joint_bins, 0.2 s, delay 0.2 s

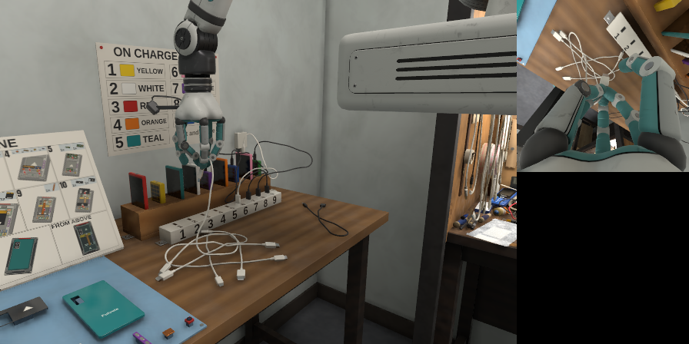R joints -10 38 108 0 33 109, 564 88 204, 1 0 -100, -17 -99 0, 0, tips 0 -4 143, 48 -16 147, 4 6 144, -5 9 147, -9 -2 147. Torso joints 851. Base. Camera -31 560 354, 65 -72 -23, -74 -67 -1

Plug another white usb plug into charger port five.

128 128 128 128 128 128 4 128 128 128 128 128 128 128 128 128 128 128 128 128 128 128 128 128 128 128
